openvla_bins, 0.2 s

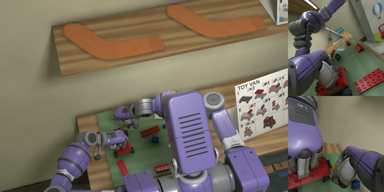R -102 139 1760, -3 60 80, -89 -37 25, 3, tips 18 33 107, 18 58 108, 6 44 63, -10 42 56. L -97 233 1697, 21 49 85, -87 49 -6, 0, tips 21 -44 80, 17 -47 124, 6 -44 74, -10 -40 66. Base. Camera 2361, 0 -59 -81

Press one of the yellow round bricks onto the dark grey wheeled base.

128 132 132 128 128 128 0 128 128 128 128 128 128 128 128 128 128 128 128 128 128 128 128 128 128 0 128 128 128 128 128 128 128 128 128 128 128 128 128 128 128
